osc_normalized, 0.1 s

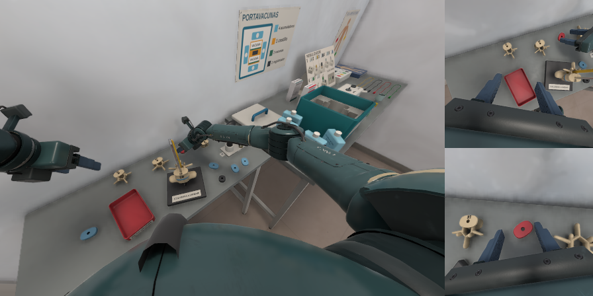R 654 13 45, 48 47 -75, 68 -73 -2, 60. L 430 262 256, 43 -7 -90, -17 -99 0, 66. Base. Camera 106 -23 564, 67 -20 -72, -29 -96 0

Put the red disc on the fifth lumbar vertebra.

[0.027, 0.013, -0.048, 0.000, -0.002, 0.012, -0.09, 0.000, 0.000, 0.000, 0.000, 0.000, 0.000, -0.20, 0.000, 0.000, 0.000]
